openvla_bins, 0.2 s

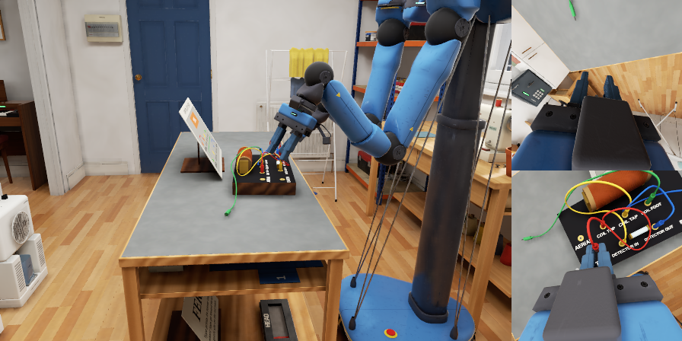R 100 -74 1342, -61 67 42, 30 -30 91, 10. L 60 -48 1013, -46 88 13, 77 47 -44, 31. Base. Camera 493, 1 -95 -31

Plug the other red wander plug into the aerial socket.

105 145 114 129 128 134 0 128 128 128 128 128 128 85 128 128 128
